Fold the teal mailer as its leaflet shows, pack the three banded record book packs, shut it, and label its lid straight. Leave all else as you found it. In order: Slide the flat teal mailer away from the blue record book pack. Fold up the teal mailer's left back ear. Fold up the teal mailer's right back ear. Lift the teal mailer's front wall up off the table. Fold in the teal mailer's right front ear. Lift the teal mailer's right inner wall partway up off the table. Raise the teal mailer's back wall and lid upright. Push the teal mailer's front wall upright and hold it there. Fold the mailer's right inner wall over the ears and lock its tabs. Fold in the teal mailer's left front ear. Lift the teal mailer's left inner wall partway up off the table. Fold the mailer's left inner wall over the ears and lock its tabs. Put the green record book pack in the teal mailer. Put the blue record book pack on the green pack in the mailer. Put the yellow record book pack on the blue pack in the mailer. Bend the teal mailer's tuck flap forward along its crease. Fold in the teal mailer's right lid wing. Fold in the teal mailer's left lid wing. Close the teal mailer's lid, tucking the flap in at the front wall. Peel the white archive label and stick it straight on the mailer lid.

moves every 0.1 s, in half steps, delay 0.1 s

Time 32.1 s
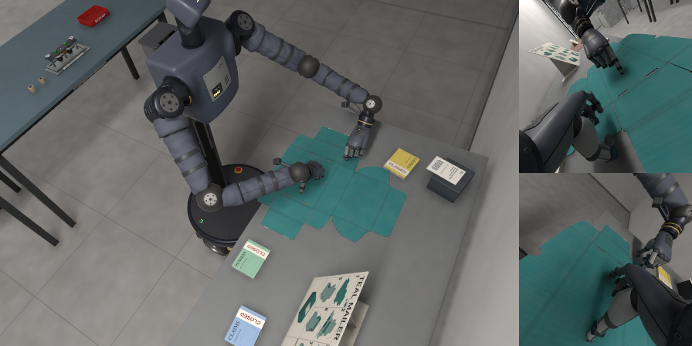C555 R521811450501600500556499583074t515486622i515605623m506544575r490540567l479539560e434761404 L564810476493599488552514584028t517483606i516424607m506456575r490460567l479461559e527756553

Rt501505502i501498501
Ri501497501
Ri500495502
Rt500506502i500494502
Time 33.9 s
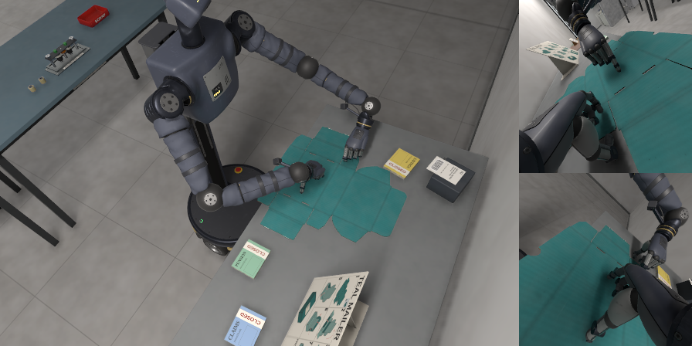C555 R521811450502600501556498583073t515486622i515603624m506544575r490540567l479539560e434761404 L564814477493599488551514585028t517483606i516424607m506456575r490460567l479461559e526758553

Rt501513504 L495504487
Rt501514504 L496504489
Lt499499500
L499498493
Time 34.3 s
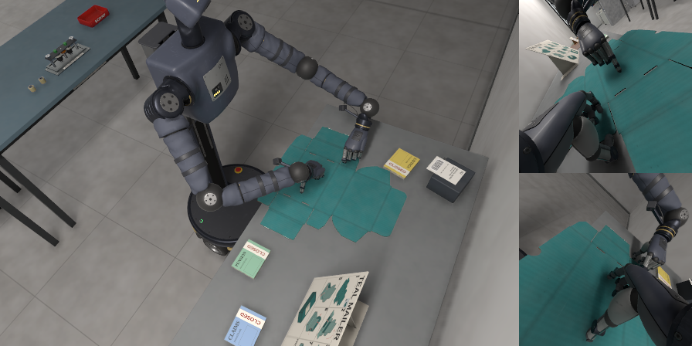C555 R521811450502600501556498583072t515486622i515603624m506544575r490540567l479539560e434761404 L563814476493599488551513585028t517483607i516424607m506456575r490460567l479461559e526758553

Rt501514504 L499488493496502505500
L499478493493500505500
Rt501515504 L498474490493500505500
L496476489493500505500t499497498
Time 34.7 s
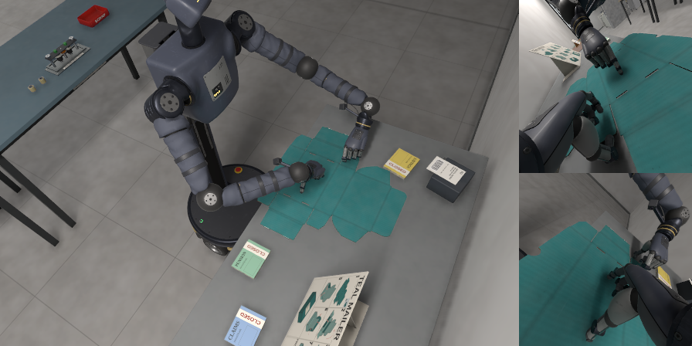C555 R521811450502600501555498583072t515486622i515603624m506544575r490540567l479539560e434761404 L563812476492599486550516585029t517484607i516424607m506456575r490460567l479461559e526758554

L495476487491502505500
Rt500516504 L494476486491502505500
L493476483493500505500
L489476477492500507500t499497499
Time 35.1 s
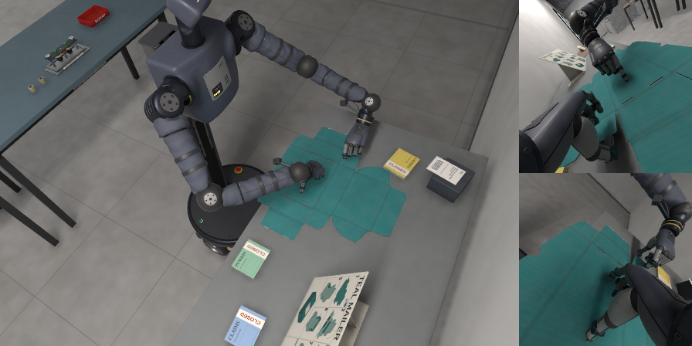C555 R521811450502600501555499583072t515486623i515603624m506544575r490540567l479539560e434761404 L562806475489597481550522584028t516483607i516424607m506456575r490460567l479461559e526758555

L484470468487502509500
Rt501517504 L479470461484502510500
L475478455484500510500e495508488
L473488451487500509500e494508484
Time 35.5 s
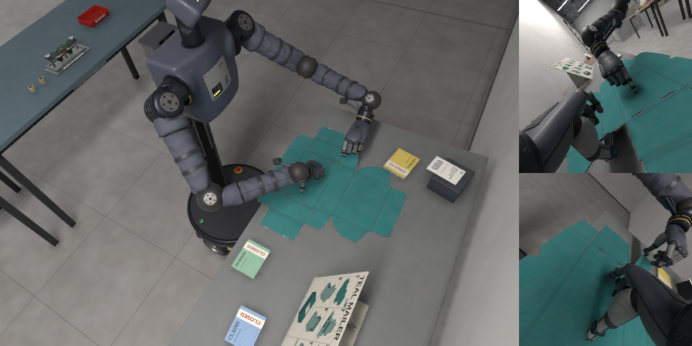C555 R521811450502600500556499583071t515487623i515604624m506544575r490540567l479539560e434761404 L559798470484595473549532581026t516481606i516424607m506456575r490460567l479461559e526758554

L474498449491500509500
L474510449497500505500t499502501
L474520449505500498500t499504501
L476526453510500494500
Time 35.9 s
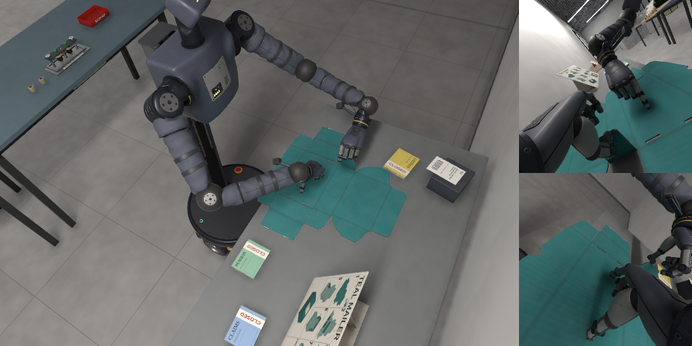C555 R521811450501600500556499583071t515488623i515604624m506544575r490540567l479539560e434761404 L553796460480592467547539579024t516479605i516424607m506456575r490460567l479461559e525760550

L479528456513502491500t500502500
L484536463520500487500
L493542470526500484500
Ri500487503 L496544476522500486500t500501500
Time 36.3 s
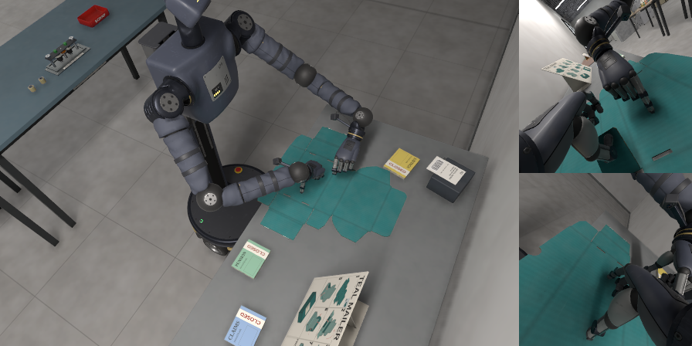C555 R521811450501600500556499583071t515488623i516604624m506544575r490540567l479539560e434761404 L548802451486596477550527583027t516482606i516424607m506456575r490460567l479461559e524759543

L495546478512500493500
L494540484505500498500
L500520491
L502506496
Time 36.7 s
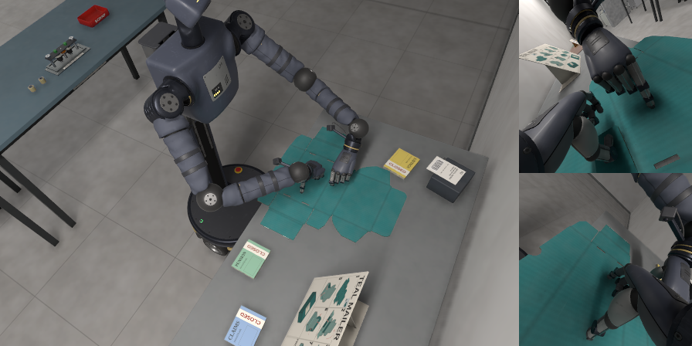C555 R521811450501600500555499583071t515488623i515604624m506544575r490540567l479539560e435761404 L547811447492599488551514585028t516483607i516424607m506456575r490460567l479461559e523759536

hold
L503504499500500500500
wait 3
Lt501500500
hold
R497520496 L503500499
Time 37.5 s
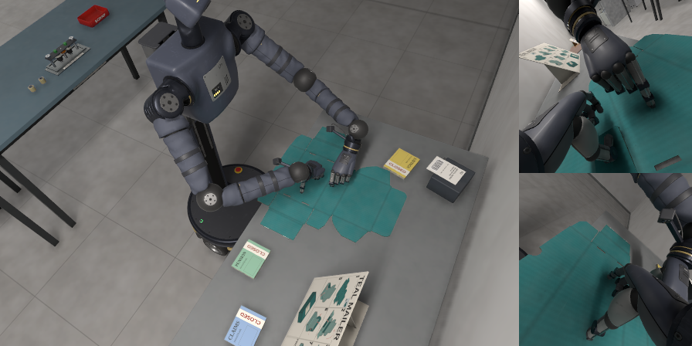C555 R521811450501600500555499583071t515488623i515604624m506544575r490540567l479539560e435761404 L547811447493599488551514585028t516483606i516424607m506456575r490460567l479461559e523759536

R497500496 L508480506
R497476492 L517458520
R499454470502500501500i501492502 L532444544
R499440444504500497500t500496499i500506499 L537440565
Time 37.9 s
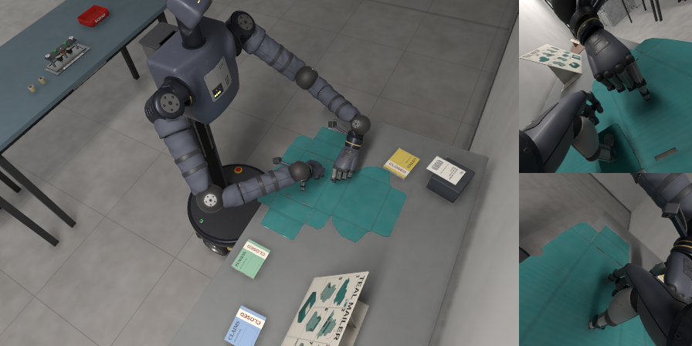C555 R520807448500600500555500583051t516502626i515592627m506544575r490540567l479539560e434760403 L549806450493599489551514585028t516483606i516424607m506456575r490460567l479461559e524758538

R497446423506498496500t499487497i499512497 L528442571501500498500
R496458413507496495500t499496498i499502499 L505450563504500497500t499504503i499496504e518486564
R497480405507498495500t500507499i500489496 L458480535508498497500t499506506i499494507
R496504403508498497500t500512497i500487495 L415510510512498495500t499503503i499497503
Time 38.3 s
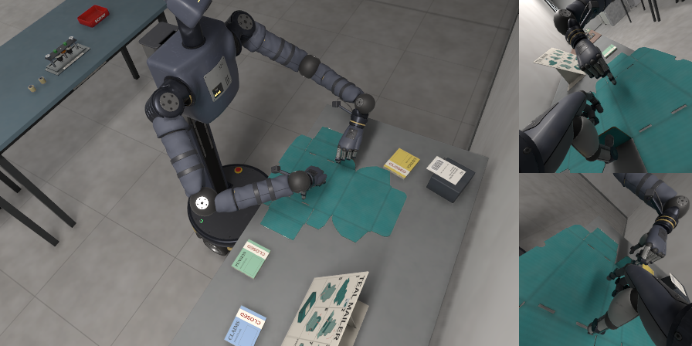C555 R520797431504600505554494584059t515496625i515597625m506544575r490540567l479539560e431754396 L553794464495599490551511586031t516485608i516421610m506456575r490460567l479461559e528755552

R496530407506496496500t500511491i500488487 L397534488512498495500t500505508i500492512
R497546414506496496500t500512483i501489485 L402542472509496495500t500504507i500496506
R499558420506498496500t500509486i500496492 L410552461508498497500t500508510i501493509
R498558428504498495500t500504492i501497495 L422552460506498496500t500507507i500498503
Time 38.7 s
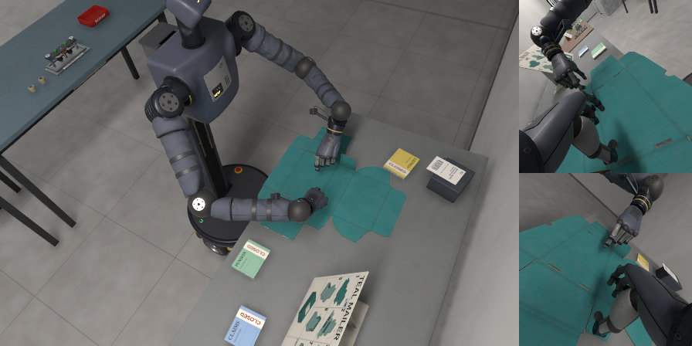C555 R520804412506599510552488585033t516513612i516578610m506544575r490540567l479539560e430753395 L532801461499600498549503587042t516492618i515413620m506456575r490460567l479461559e524760556

R498538454t499501500i500499499 L453534473t501510505i500491504
Rt500509499i501490496m500500497r500500498l500500498 L485512490t501515502i500485500
Rt500503499i500498499m500500499r500500499l500500499 L499502502500500500500t501513500i500486499
Rt501510496i501492497m500500498r500501498l500501498 Lt499509499
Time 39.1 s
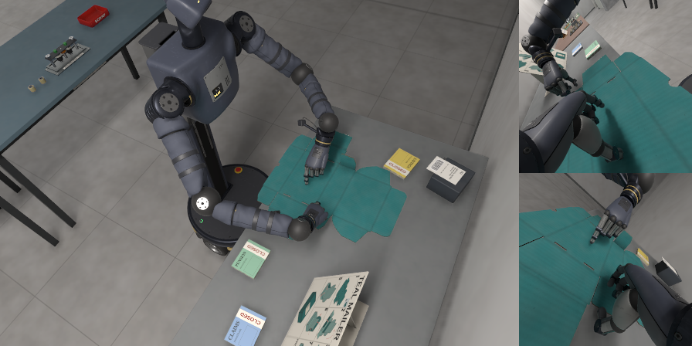C555 R520810404508599512551486585023t516520608i517572607m506544573r490540566l479539559e433754397 L524807456500600500548500587065t516507624i515398625m506456575r490460567l479461559e520764552

Rt500497499i499504501m500500501r500500501l500500501
Rt500496500r500500501
hold
Rm500500501
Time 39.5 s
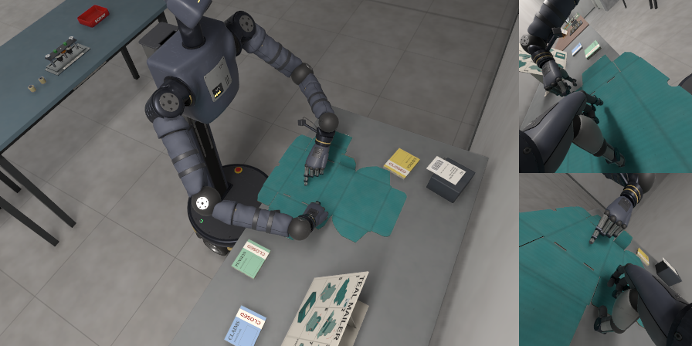C555 R520810404507599512551486585025t516519606i516575607m506544574r490540566l479539559e433754397 L524807456500600500548500587072t515512623i515394624m506456575r490460567l479461559e520764552

hold
L500502500
L500512500
L500524500
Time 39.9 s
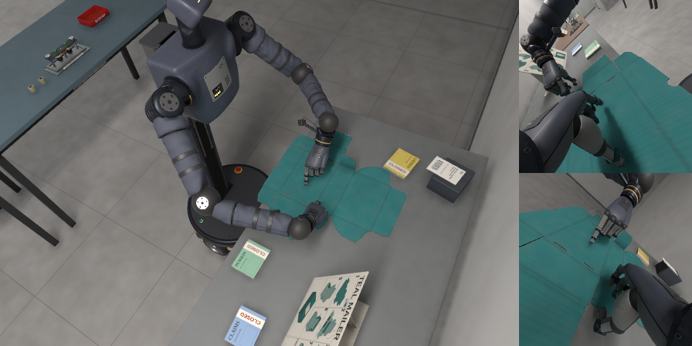C555 R520810404507599512551486585027t516518607i516576608m506543574r490540566l479539560e432754397 L524808456500600500548500587072t515513623i515394624m506456575r490460567l479461559e520764552

L500532500
L498530499
L499524502
Lt499497501
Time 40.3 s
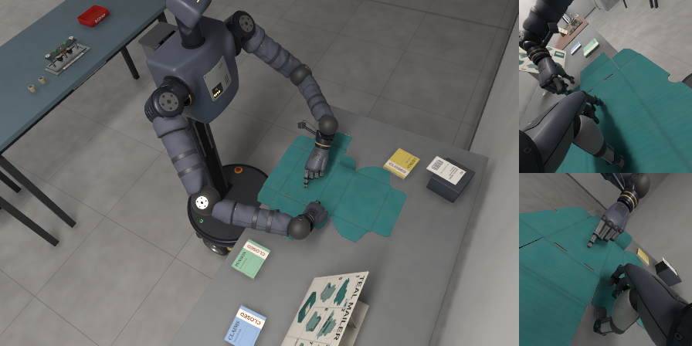C555 R519810404508599512551486585027t516518607i516576608m506543574r490540566l479539560e432754397 L524811455500600499548501588074t515515622i515394624m506456575r490460567l479461559e519765551

R504504497
Lt500496501i501500500
Lt500495502
hold
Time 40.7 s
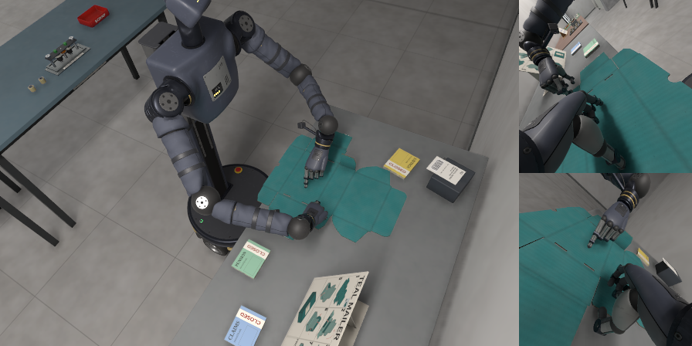C555 R519810404508599512551486585027t516518607i516576608m506543574r490540566l479539560e433754397 L524811455500600499548501588075t515515622i515394624m506456575r490460567l479461559e519766551

Lt500494502
hold
Lt500494502
Lt500493502
R504504495
Lt500493502
Lt500492502
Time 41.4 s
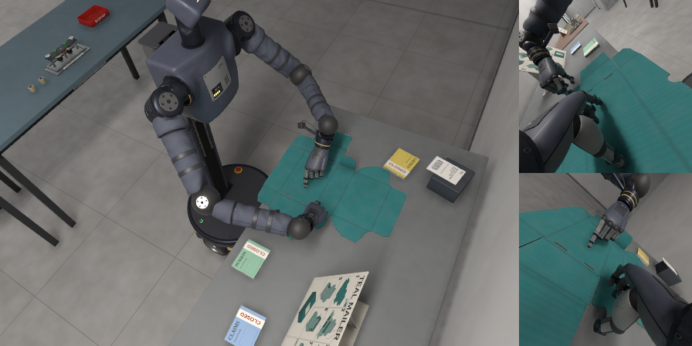C555 R520810404508599512551486585027t516518607i516576608m506543574r490540566l479539560e433754397 L524811456501600499548500588074t515514622i515394623m506456575r490460567l479461559e519766551

R504502497 Li501502500
hold
Lt500491503
hold
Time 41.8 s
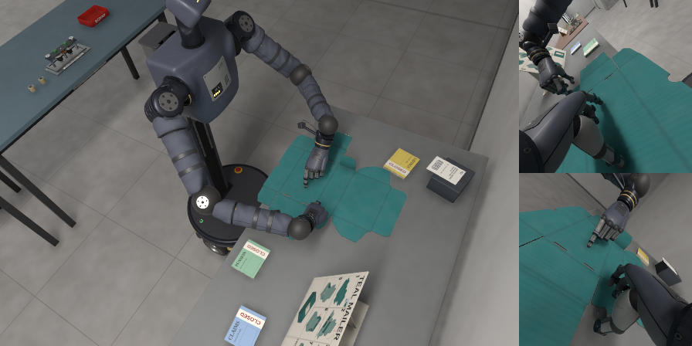C555 R520810404508599512551486585027t516518607i516576608m506543574r490540566l479539560e433754397 L524811456501600499548500588075t515514622i515393622m506456575r490460567l479461559e519766551

Lt499490503i500505502
Li500508503
R504506497 Li500510503
R504518500 Lt500490503i501511504
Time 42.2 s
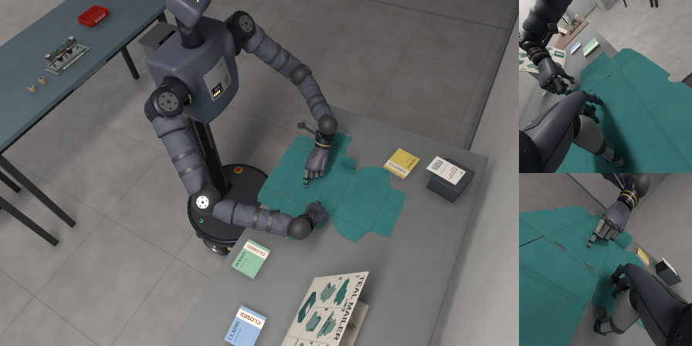C555 R520810404508599512551486585027t516518607i516576608m506543574r490540566l479539560e433754397 L524811455501600499548500588074t515514622i515394623m506456575r490460567l479461559e519765551

R505530503 Li501513504
R505524507 Lt499489503i501514504
R507510508 Lt499488503i501513503
R509504509
